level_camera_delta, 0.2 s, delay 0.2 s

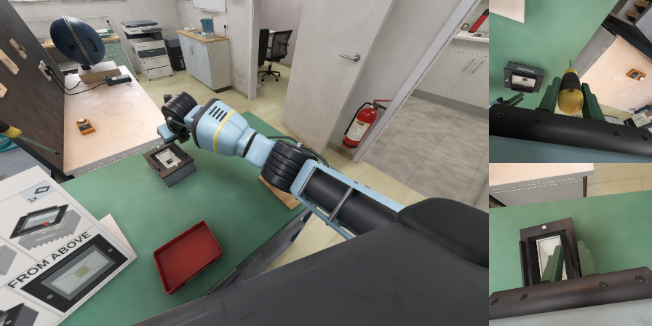R -257 384 480, -43 80 41, 69 1 72, 24. L -555 182 303, 0 94 33, -83 -18 53, 33. Base. Head -18 47. Camera 500, 0 73 69, 100 0 0

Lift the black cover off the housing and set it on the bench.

R502507499500500500500 L500499500500500500467 B500500500 E501500
